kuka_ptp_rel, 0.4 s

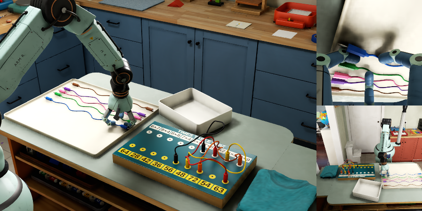R joints 13 36 103 32 30 -129, 501 -59 813, 14 21 -97, -1 98 21, 38, tips 0 -27 133, 23 14 133, -23 13 133. Torso joints 248. Base. Camera -552 -984 1669, 71 50 -49, 57 -82 -2

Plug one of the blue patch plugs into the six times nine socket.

PTP_REL {A1 0.53, A2 -1.81, A3 4.13, A4 2.34, A5 -1.75, A6 -3.15}
GRIP(37.8)
